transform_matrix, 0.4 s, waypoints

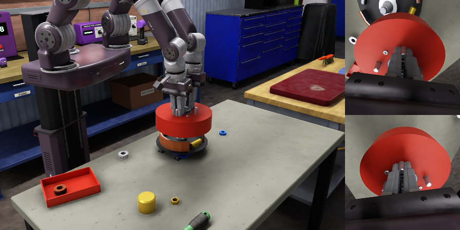R 473 -89 231, 1 13 -99, -99 13 1, 11. L 483 -9 230, -3 -13 -99, 99 -13 -1, 11. Base. Camera 869 -1058 668, -36 84 -40, 92 39 -1
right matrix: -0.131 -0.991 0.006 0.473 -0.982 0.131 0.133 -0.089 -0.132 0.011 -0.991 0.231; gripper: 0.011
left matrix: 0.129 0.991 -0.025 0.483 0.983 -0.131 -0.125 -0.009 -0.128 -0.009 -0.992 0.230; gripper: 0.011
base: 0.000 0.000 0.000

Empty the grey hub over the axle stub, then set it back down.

right matrix: -0.287 -0.958 0.030 0.442 -0.946 0.288 0.146 -0.015 -0.149 0.013 -0.989 0.241; gripper: 0.000
left matrix: 0.285 0.957 -0.045 0.456 0.947 -0.289 -0.140 0.055 -0.147 -0.003 -0.989 0.240; gripper: 0.000
